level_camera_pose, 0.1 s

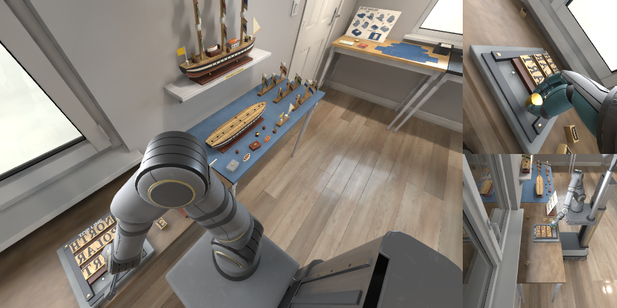R -352 646 111, -1 100 0, -93 -1 37, 21, tips 13 22 104, 20 55 105, 5 55 105. Base. Head -48 50. Camera 696, 0 76 65, 100 0 0
R412662278499600500407499537021t500500500i500500500m500500500 B500500500 E500500

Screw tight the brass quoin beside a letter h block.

R412662278500600500435500576006t502517495i499495499m500495498
